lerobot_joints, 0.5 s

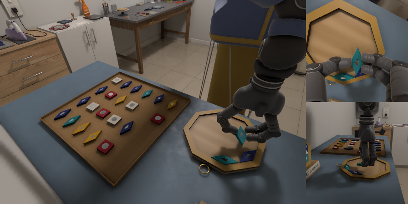R joints 106 13 -116 104 -66 9 79, 704 49 51, 1 -1 -100, -17 99 -1, 20, tips 0 -23 159, 15 18 160, -15 20 160. Torso joints 639. Camera 1104 -26 461, -67 -38 -64, -46 89 -5
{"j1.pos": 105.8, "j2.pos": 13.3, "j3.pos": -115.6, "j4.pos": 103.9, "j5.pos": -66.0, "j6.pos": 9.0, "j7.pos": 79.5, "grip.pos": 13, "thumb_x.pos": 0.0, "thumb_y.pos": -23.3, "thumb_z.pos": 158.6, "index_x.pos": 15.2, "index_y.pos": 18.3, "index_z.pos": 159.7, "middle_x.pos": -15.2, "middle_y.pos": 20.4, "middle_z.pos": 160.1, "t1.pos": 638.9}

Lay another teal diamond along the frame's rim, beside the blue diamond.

{"j1.pos": 104.7, "j2.pos": 9.8, "j3.pos": -115.2, "j4.pos": 104.5, "j5.pos": -65.0, "j6.pos": 8.1, "j7.pos": 81.2, "grip.pos": 4, "thumb_x.pos": 0.0, "thumb_y.pos": -20.1, "thumb_z.pos": 156.7, "index_x.pos": 15.2, "index_y.pos": 16.3, "index_z.pos": 158.8, "middle_x.pos": -15.2, "middle_y.pos": 16.5, "middle_z.pos": 158.3, "t1.pos": 638.1}
